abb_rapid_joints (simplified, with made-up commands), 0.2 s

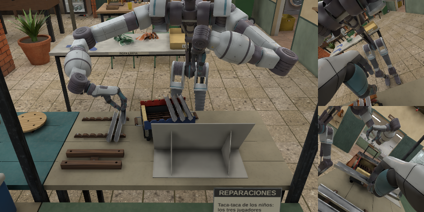R joints 80 64 -74 87 139 -76 -97, 616 -307 148, -7 39 -92, -22 89 39, 0, tips 22 53 152, 30 69 154, 6 72 154. L joints 85 41 -62 128 118 -101 -70, 387 85 287, 0 2 -100, 95 31 1, 35, tips 21 -30 153, 30 -86 155, 5 -86 155. Torso joints 505. Base. Camera 1774 147 892, -84 -17 -52, -19 98 -2
T_ROB_R: MoveAbsJ [79.6,63.6,-73.5,86.9,139.4,-75.6,-96.9], v10, fine, tool0;
T_ROB_R: g_MoveTo 0.0;
T_ROB_R: Set_thumb [21.5,52.5,151.7];
T_ROB_R: Set_index [30.1,69.4,154.3];
T_ROB_R: Set_middle [5.6,72.5,153.8];
T_ROB_L: MoveAbsJ [84.5,41.2,-62.3,128.1,118.4,-101.3,-70.4], v10, fine, tool0;
T_ROB_L: g_MoveTo 35.3;
T_ROB_L: Set_thumb [21.4,-29.9,152.9];
T_ROB_L: Set_index [30.0,-85.6,154.5];
T_ROB_L: Set_middle [5.4,-85.7,154.6];
Set_torso [504.6];
Set_base [0.0,0.0,0.0];

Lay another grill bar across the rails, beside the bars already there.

T_ROB_R: MoveAbsJ [81.8,62.1,-73.6,92.4,138.7,-73.2,-92.5], v400, fine, tool0;
T_ROB_R: Set_thumb [22.8,63.9,147.8];
T_ROB_R: Set_index [29.5,59.1,150.5];
T_ROB_R: Set_middle [5.8,69.4,152.6];
T_ROB_L: MoveAbsJ [84.3,41.2,-62.4,128.0,118.2,-101.3,-70.6], v10, fine, tool0;
T_ROB_L: g_MoveTo 35.1;
T_ROB_L: Set_thumb [21.7,-29.3,152.9];
T_ROB_L: Set_index [30.0,-85.7,154.5];
T_ROB_L: Set_middle [5.5,-85.7,154.6];
Set_torso [505.8];
Set_base [-0.1,0.1,0.0];
